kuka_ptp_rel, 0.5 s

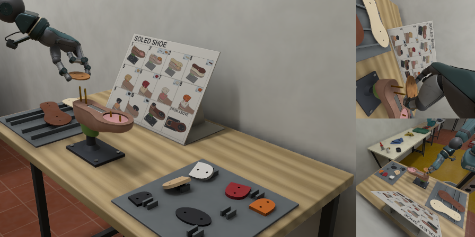R joints -57 18 123 -10 -50, 370 454 1001, 58 5 -81, -9 100 0, 30, tips 17 17 124, 16 78 125, 7 45 63. Torso joints 634. Base. Camera 1350 -81 1306, -68 63 -37, 68 73 0

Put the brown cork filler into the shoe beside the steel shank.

PTP_REL {A1 -0.14, A2 -0.14, A3 0.14, A4 -0.04, A5 0.04}
GRIP(14.5)
SET_thumb({thumb_x -1.6, thumb_y 0.1, thumb_z 0.0})
SET_base({forward 131.0, left -0.2, turn_left -0.10})
